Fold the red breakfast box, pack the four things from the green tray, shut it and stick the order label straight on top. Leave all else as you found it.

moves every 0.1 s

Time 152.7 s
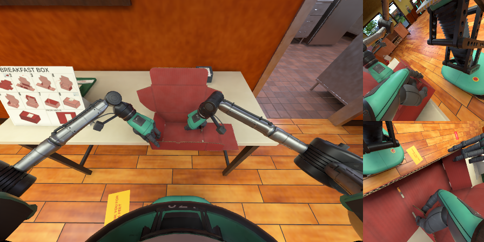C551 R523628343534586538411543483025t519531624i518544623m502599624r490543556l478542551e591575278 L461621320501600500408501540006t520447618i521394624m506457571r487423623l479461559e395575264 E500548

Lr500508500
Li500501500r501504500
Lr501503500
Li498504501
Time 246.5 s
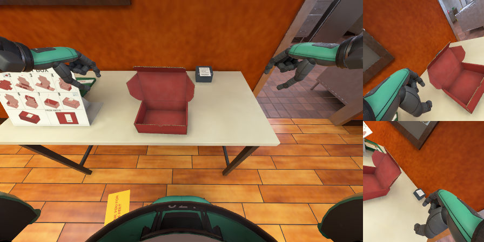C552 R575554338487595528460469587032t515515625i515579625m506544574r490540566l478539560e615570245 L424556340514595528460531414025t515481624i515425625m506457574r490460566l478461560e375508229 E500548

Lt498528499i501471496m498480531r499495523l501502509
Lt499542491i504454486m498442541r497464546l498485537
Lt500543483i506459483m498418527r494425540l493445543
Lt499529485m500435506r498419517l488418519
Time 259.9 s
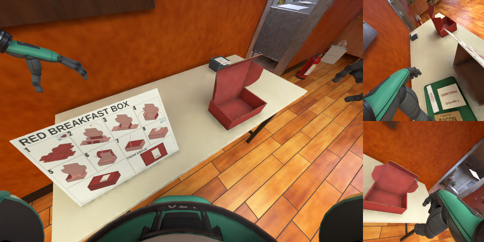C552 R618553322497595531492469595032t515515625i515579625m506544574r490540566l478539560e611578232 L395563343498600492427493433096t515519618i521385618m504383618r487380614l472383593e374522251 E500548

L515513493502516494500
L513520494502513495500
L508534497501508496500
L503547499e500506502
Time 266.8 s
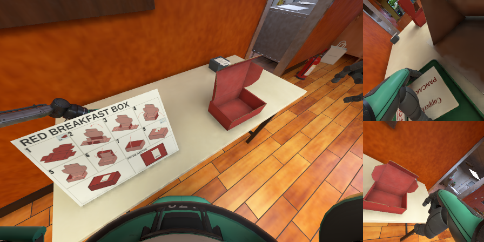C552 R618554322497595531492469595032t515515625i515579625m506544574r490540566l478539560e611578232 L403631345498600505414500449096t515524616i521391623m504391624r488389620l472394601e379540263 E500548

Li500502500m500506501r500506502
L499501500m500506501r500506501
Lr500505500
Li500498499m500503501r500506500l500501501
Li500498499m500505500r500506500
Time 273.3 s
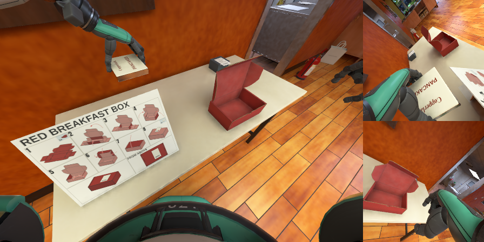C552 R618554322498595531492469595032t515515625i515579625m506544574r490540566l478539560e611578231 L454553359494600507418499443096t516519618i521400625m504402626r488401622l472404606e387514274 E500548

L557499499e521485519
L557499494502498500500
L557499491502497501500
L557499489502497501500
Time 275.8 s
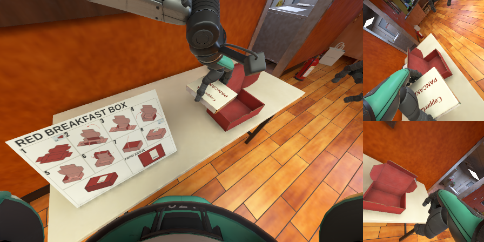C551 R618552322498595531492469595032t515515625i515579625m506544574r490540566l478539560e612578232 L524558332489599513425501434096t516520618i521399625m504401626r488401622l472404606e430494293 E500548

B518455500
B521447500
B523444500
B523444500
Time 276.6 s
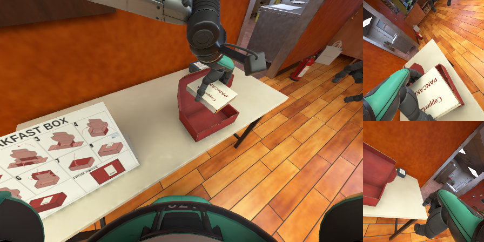C552 R617554322497595531492469595032t515515625i515579625m506544574r490540566l478539560e609578231 L524559331488598513425499434096t516520618i521399625m504401626r488401622l472404606e427494292 E500548

hold
hold
hold
hold
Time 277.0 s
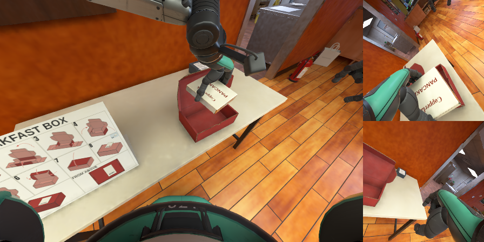C552 R618553322498595531492469595032t515515625i515579625m506544574r490540566l478539560e612578232 L524558332489598513425500434096t516520618i521399625m504401626r488401622l472404606e430494293 E500548

hold
L508521508499501500500
L512542513499503499500
L513554516499504499500e519527517
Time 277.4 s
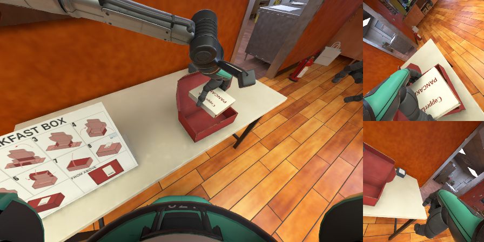C552 R618554322497595531492469595032t515515625i515579625m506544574r490540566l478539560e611578232 L527570335489599512423499436096t516520618i521399625m504401626r488401622l472404606e432498296 E500548

L514553517499504499500e521527515
L515553517499504499500e521530514
L515553517499504498500t496491503i501505502m501514500e520534513
L513551521500503498500e517542512
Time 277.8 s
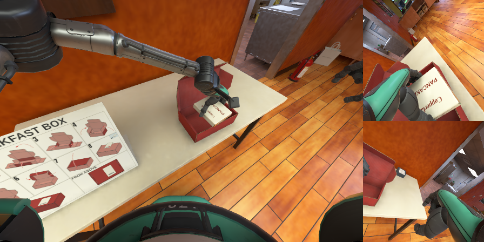C552 R618554322497595531492469595032t515515625i515579625m506544574r490540566l478539560e611578232 L533592342491599511420499440096t516520618i522399625m504401626r488401622l472404606e440511302 E500548

L510548526500502499500e515548510
L506545533500501499500e515544506
L503539536e517534502
L501524524
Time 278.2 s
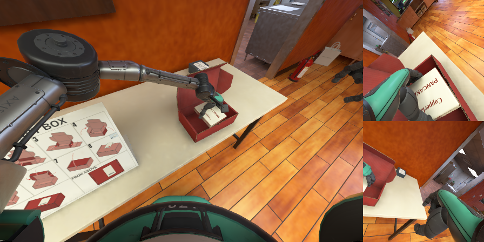C552 R618554322497595531492469595032t515515625i515579625m506544574r490540566l478539560e611578231 L535610355491599510419499441096t514521618i522399625m504402626r488401622l472404606e447528305 E500548

L500508510t499491503m500513500
hold
hold
L500498505500500499500
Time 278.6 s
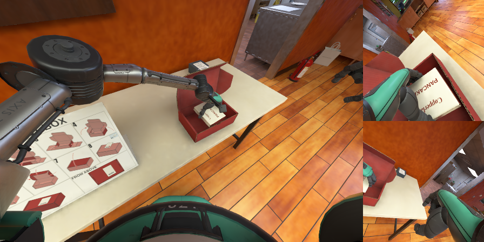C552 R618554322497595531492469595032t515515625i515579625m506544574r490540566l478539560e611578232 L535611357491599511419499441096t515520618i522399625m504402626r488401622l472404606e448530305 E500548

L501498511499500498500
L501498513498500498500
L501501512498500498500
L500511508497500498500
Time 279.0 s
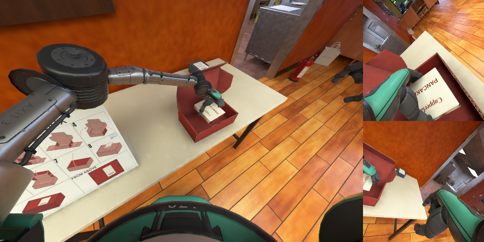C552 R618554322497595531492469595032t515515625i515579625m506544574r490540566l478539560e611578231 L535611362494600508419500441096t515520618i522399625m504402626r488401622l472404606e449533304 E500548

L499524505497500498500
L499537502497500498500e508526497
L500542501498500498500t499491503i499505501e511527495
L500532500e508523495
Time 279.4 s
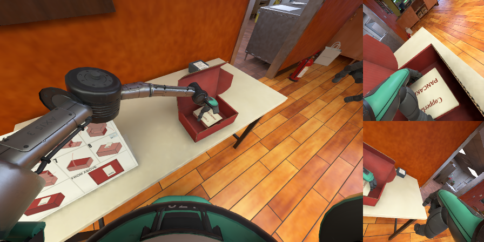C552 R618553322497595531492469595032t515515625i515579625m506544574r490540566l478539560e611578231 L535627362496600504419499442096t515520618i522399625m504401626r488401622l472404606e453543303 E500548

L500518500e504516496
L500510499e502512497
L500509499e502511497
L499506500e501506498
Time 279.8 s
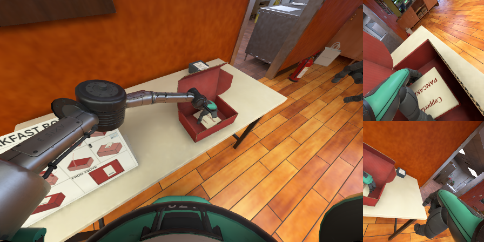C552 R618554322497595531492469595032t515515625i515579625m506544574r490540566l478539560e611578232 L535631363497600505419501442096t516520618i521399625m504402626r488401622l472404606e454550302 E500548

hold
hold
hold
L499503500t499496502i500503501m500506501r500502500l500499500
L499502500t499500500i500499500m500500501r500499500l500499500
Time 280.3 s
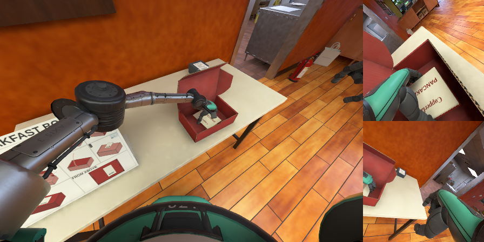C552 R618554322497595531492469595032t515515625i515579625m506544574r490540566l478539560e611578232 L535631363498600505419501442096t516520618i521399625m504402626r488401622l472404606e454550302 E500548

Lt500501499m500499500e500504499
Lt500501499i500499500m500498500r500498500l500499499
Lt500502499i500499500m500498500r500498500l500498499
L499500499t500502499i500498500m500497500r500497500l500496498
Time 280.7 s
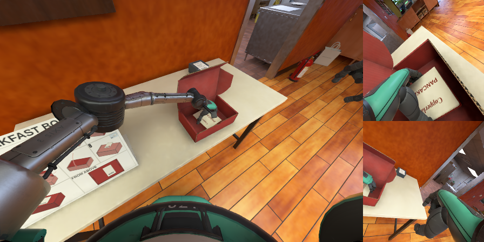C552 R618553322497595531492469595032t515515625i515579625m506544574r490540566l478539560e611578232 L535631363498600505419501442096t516523616i521395624m504400626r488399622l473405607e453550302 E500548

L499492499t500508494i500489494m500485495r500487495l499490495
L500481499t500509493i500481487m500480490r500481490l499483489
L501465498502500502500t499508493i499482488m500481489r500485492l499480486
L502454493504500504500t499506495i500489491r500491494
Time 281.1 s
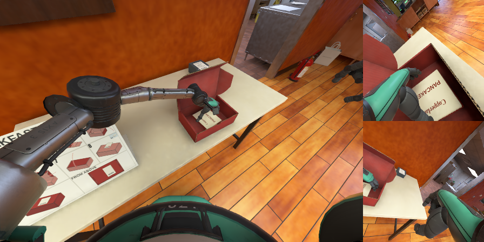C552 R618554322497595531492469595032t515515625i515579625m506544574r490540566l478539560e611578231 L535623362496600505419500442096t516532610i521379615m504381617r488382614l472390598e451546303 E500548

L502450485505500504500i500498498r500494496
L501452478504500504500r500496497l499496496
L500457469t500499501l499497497
L499459463t500497502
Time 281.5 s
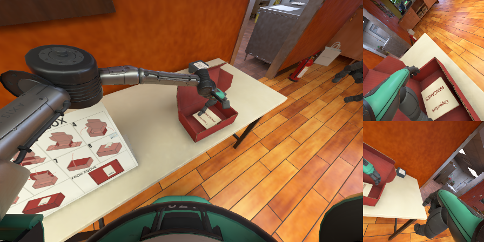C552 R618554322497595531492469595032t515515625i515579625m506544574r490540566l478539560e611578232 L536603354492599512419500441096t515536607i521377613m504376614r488376611l472383592e444532305 E500548

L494455468500499501500t500496504
L489450477500497501500t500496504e480467496
L486447482500496501500
L486447483500496502500t500498502
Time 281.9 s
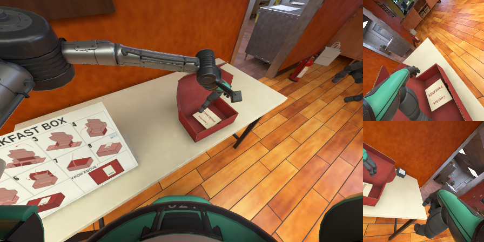C552 R618553322497595531492469595032t515515625i515579625m506544574r490540566l478539560e611578232 L533583343491599513421501439096t515531612i521377613m504376614r488376610l471381591e436519303 E500548

L487447483500496502500
L486448484500496502500e487473491
L482454493e484476490
L476462504500499501500
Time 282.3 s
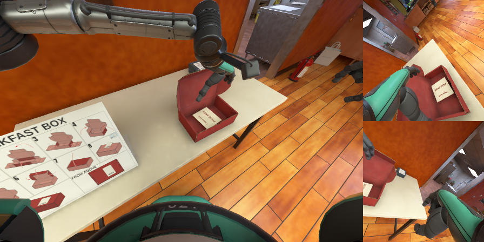C552 R618554322497595531492469595032t515515625i515579625m506544574r490540566l478539560e611578232 L526562338489598513424500435096t515530613i521377613m504376614r488376610l471381591e429509300 E500548

L469474520
L463483532499502500500
L460487539499503500500
L458489539500503500500
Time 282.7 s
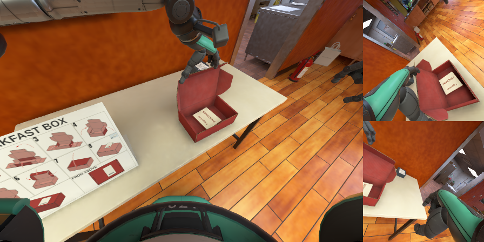C552 R618554322497595531492469595032t515515625i515579625m506544574r490540566l478539560e611578232 L512554349489599513423500436096t515530613i521377613m504376614r488376610l471381591e419509297 E500548

L455492534500503500500e475507491
L452497528500503500500e475507490
L449499525500502500500e474510489
L448500525500502500500e477512490
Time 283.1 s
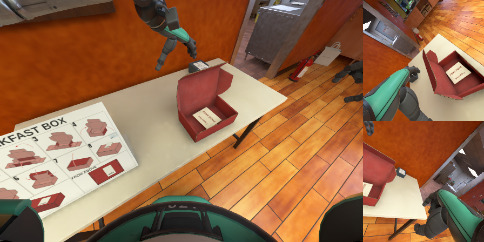C552 R618554322497595531492469595032t515515625i515579625m506544574r490540566l478539560e611578232 L492552361489599513421500439096t515530613i521377613m504376614r488376610l471381591e409513293 E500548

L448499523500503500500e478508488
L447500519500503500500
L446498514501502500500
L444500511500502500500
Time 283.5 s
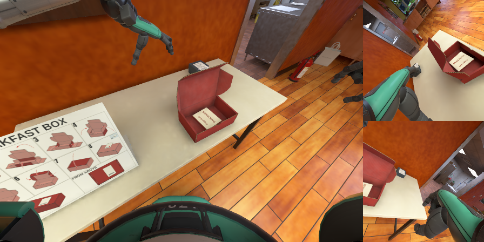C552 R618554322497595531492469595032t515515625i515579625m506544574r490540566l478539560e611578232 L470552369490599514418500442096t515530613i521377613m504376614r488376610l471381591e399517288 E500548

L444499509500503500500
L444500509
L444500504500502501500e483504484
L444499499500503501500e483503482
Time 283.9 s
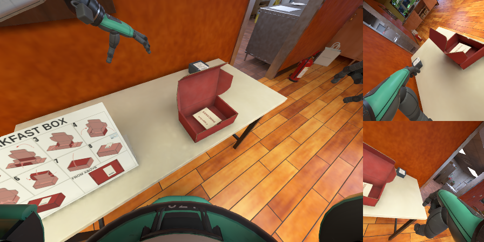C552 R618554322497595531492469595032t515515625i515579625m506544574r490540566l478539560e611578231 L446552372490598514416500445096t515530613i521377613m504376614r488376610l471381591e392521282 E500548

L443498495500503500500e483503482
L443499493
L443500493500502500500
L444499492
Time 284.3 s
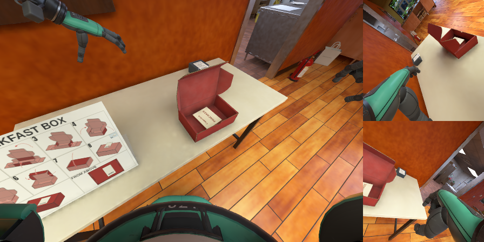C552 R618553322497595531492469595032t515515625i515579625m506544574r490540566l478539560e612578232 L422551370491598515414500448096t515530613i521377613m504376614r488376610l471381591e385522274 E500548

L445500486499502500500
L447501480499502500500
L448501477500503501500e487501478
L448501477
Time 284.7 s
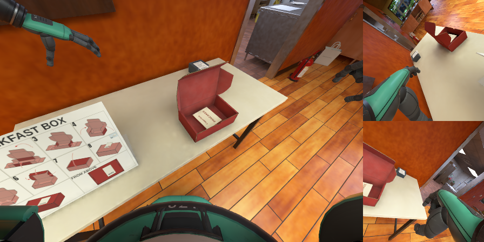C552 R618553322497595531492469595032t515515625i515579625m506544574r490540566l478539560e611578232 L400552362492598515413500451096t515530613i521377613m504376614r488376610l471381591e380524266 E500548

L448500477500502500500
L451502478499502500500
L469501487
L489500495
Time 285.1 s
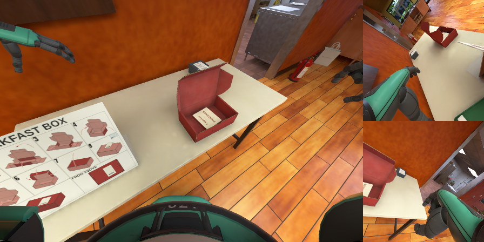C552 R618554322497595531492469595032t515515625i515579625m506544574r490540566l478539560e611578232 L381553354492598515411500454096t515530613i521377613m504376614r488376610l471381591e377526260 E500548

hold
hold
hold
hold
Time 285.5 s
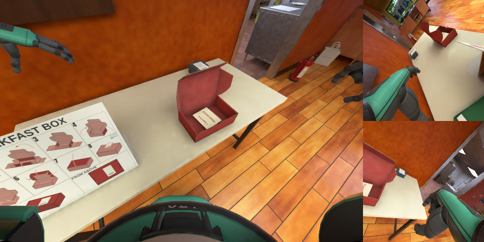C552 R618554322497595531492469595032t515515625i515579625m506544574r490540566l478539560e611578232 L381553353492599515411500453096t515530613i521377613m504376614r488376610l471381591e377526260 E500548

Lt500499500i500501500m500501500
Lt500496503i498505504m500515503r500509504l500501501
Lt500490507i496510508m500556496r499541506l501520512
Lt498485509i495516510m501571476r501576482l505557511
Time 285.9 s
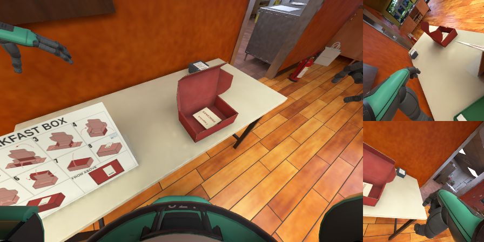C552 R618554322497595531492469595032t515515625i515579625m506544574r490540566l478539560e611578232 L381553353492599515411500453096t515526616i519381617m504396617r487389615l471385594e377526260 E500548

Lt501487507i496513507m502560461r502571459l508576483
Lt504491504r503542452l506557458
Lt501496502i499503501r501511470l503525459
Lm501502493r501502492l501503479
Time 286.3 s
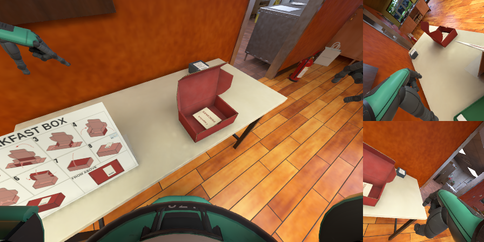C552 R618554322497595531492469595032t515515625i515579625m506544574r490540566l478539560e611578232 L381553354492599515412500453073t517513623i515394624m506456579r490460570l478461566e377526260 E500548

Lm500501495r500500498
Lr500500498l501500498 B499502501
Lr500500498 B497508502
L499500500r500500498l500500499 B493517504
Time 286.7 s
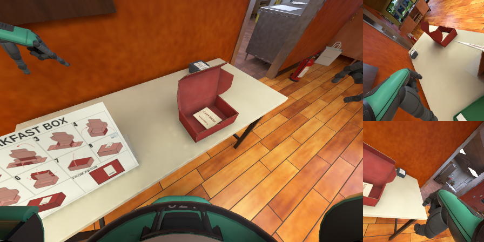C552 R618554322497595531492469595032t515515625i515579625m506544574r490540566l478539560e610578231 L381553353491599515411499453071t515513623i515396624m506457574r490460567l479461560e376525260 E500548

B490525506
B487532508
B485538509
B483543510
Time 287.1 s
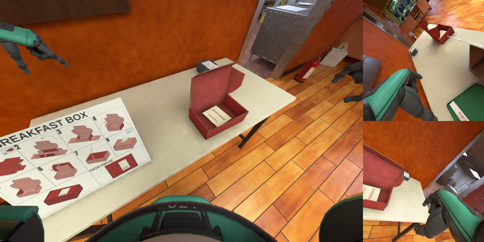C552 R618554322497595531492469595032t515515625i515579625m506544574r490540566l478539560e611578232 L381553354491599515411499453071t515513623i515396624m506457574r490460567l479461560e377525260 E500548

B482544511
B482544511
B483542510
B484538509
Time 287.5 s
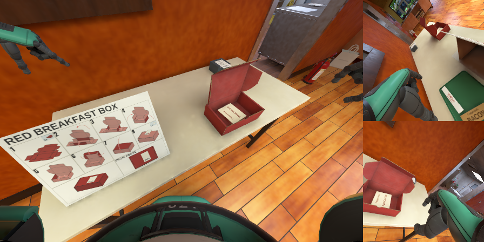C552 R618554322498595531492469595032t515515625i515579625m506544574r490540566l478539560e612578232 L381553354492599515411500453071t515513623i515396624m506457574r490460567l479461560e377526260 E500548

B487532508
B490525506
B494516504
hold
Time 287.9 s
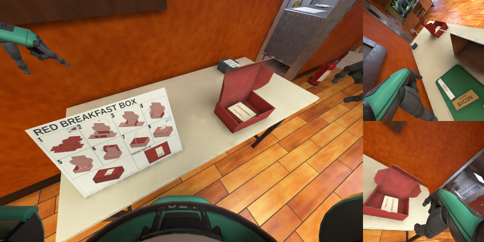C552 R618553322498595531492469595032t515515625i515579625m506544574r490540566l478539560e612578232 L381553354492599515412500453071t515513623i515396624m506457574r490460567l479461560e378526260 E500548

hold
hold
hold
hold
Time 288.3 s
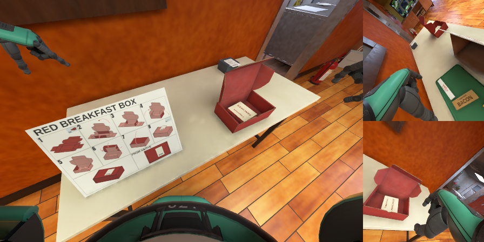C552 R618554322497595531492469595032t515515625i515579625m506544574r490540566l478539560e611578231 L381553354491599515411499453071t515513623i515396624m506457574r490460567l479461560e376525260 E500548

hold
hold
hold
hold
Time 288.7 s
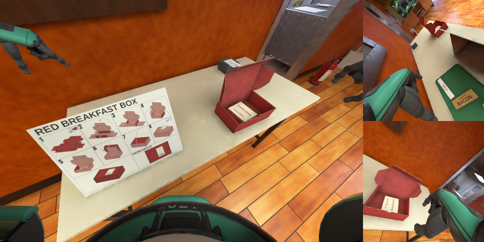C552 R618554322497595531492469595032t515515625i515579625m506544574r490540566l478539560e611578232 L381553354492599515411500453071t515513623i515396624m506457574r490460567l479461560e377525260 E500548

L501523499t500491501i500504501
L500547498t500486501i500509501
L499560497t500484501i500512501
L500559498t500487500
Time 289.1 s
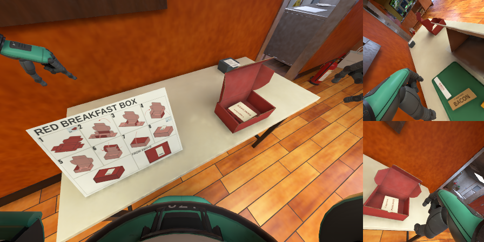C552 R618554322497595531492469595032t515515625i515579625m506544574r490540566l478539560e611578232 L381568353491599515411499454053t515500624i515406627m506457574r490460567l479461560e376530257 E500548

L502559497t500493500
L502558498t500495500i500505499
L501558498501500499500t500494500i500501500r500500499
L501558498t500483499i500513500m500500498r500500497l500500498e502510504
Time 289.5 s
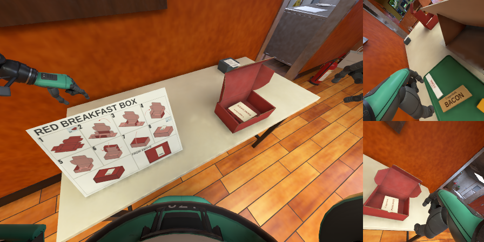C552 R618554322497595531492469595032t515515625i515579625m506544574r490540566l478539560e611578232 L381593353492599515411499454042t515491624i516413626m506457574r490460566l479461560e375535256 E500548

L501558497t500499500i500502499m501500500r500500499l501500500e503510507
L501554498i500502499r500500501
L501535498m500500501l500500501
L501512499
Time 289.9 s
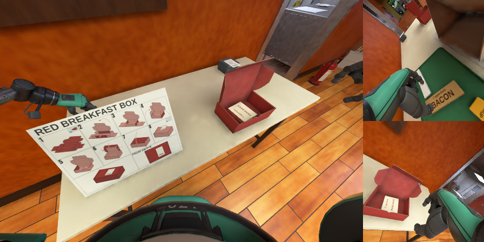C552 R618554322497595531492469595032t515515625i515579625m506544574r490540566l478539560e611578231 L382614352492599515411500454038t515489624i515416625m507457574r490460566l479461560e377540259 E500548

hold
L500499499
hold
hold
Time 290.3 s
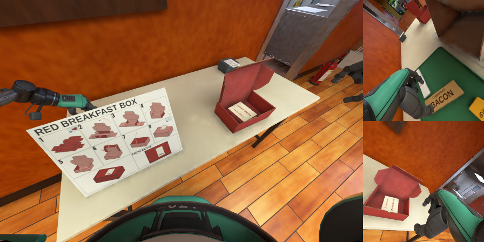C552 R618554322497595531492469595032t515515625i515579625m506544574r490540566l478539560e611578232 L382614352492598516411500454039t515490624i515416625m506457574r490460566l478461560e377540259 E500548

L499500501
hold
hold
hold
L499513498
